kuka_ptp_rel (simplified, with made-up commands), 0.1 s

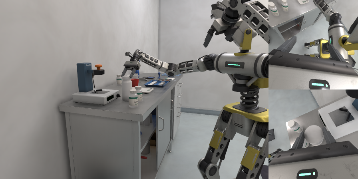R joints 57 61 -18 64 -93 84 -43, 558 -486 1077, 61 40 -69, 54 -84 0, 61. L joints 99 36 -47 99 -43 93 -7, 311 57 1289, -27 -70 -66, -96 15 23, 110. Torso joints 412. Camera 1023 721 1257, -39 -90 -21, -92 40 -2

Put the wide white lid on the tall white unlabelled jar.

R: PTP_REL {A1 -0.24, A2 0.15, A3 -0.01, A4 0.52, A5 -0.16, A6 -0.26, A7 0.07}
R: GRIP(90.4)
